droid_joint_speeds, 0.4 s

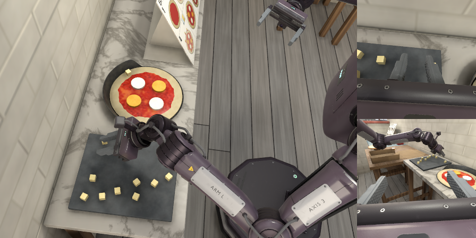R joints -51 55 47 132 -45 51 -138, 339 -196 214, 24 97 -7, 97 -23 10, 110. L joints 33 44 -28 90 -32 -56 -101, 691 343 77, 75 22 -63, 29 -96 0, 32. Torso joints 733. Base. Camera 410 675 905, 12 -52 -85, -93 -37 9

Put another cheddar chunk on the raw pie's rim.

[0.00, 0.00, 0.00, 0.00, 0.00, 0.00, 0.00, 0.00, -0.15, 0.21, 0.11, -0.05, 0.06, 0.05, 0.15, 0.71, 0.000, 0.000, 0.000, 0.000]
